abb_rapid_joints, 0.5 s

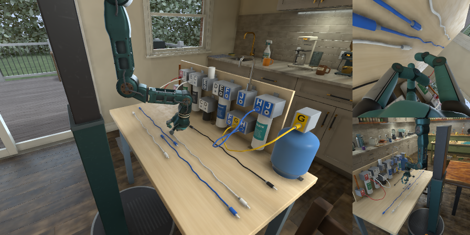R joints 25 -7 89 4 -83 -115, 306 6 63, 1 70 -72, 1 72 70, 27, tips 0 29 107, 15 9 153, -15 9 152. Torso joints 839. Base. Camera -134 -735 579, 47 75 -46, 85 -53 0
MoveAbsJ [24.7,-6.8,88.5,3.8,-83.5,-114.6], vmax, fine, tool0;
g_MoveTo 26.5;
Set_thumb [0.0,29.1,106.8];
Set_index [15.4,8.9,152.6];
Set_middle [-15.4,8.9,152.5];
Set_torso [838.7];
Set_base [0.0,0.0,0.0];

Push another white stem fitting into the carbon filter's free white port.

MoveAbsJ [22.2,-5.0,77.1,4.0,-73.7,-113.2], vmax, fine, tool0;
g_MoveTo 26.9;
Set_thumb [0.0,29.2,106.8];
Set_index [15.8,8.7,151.9];
Set_middle [-15.2,8.9,152.5];
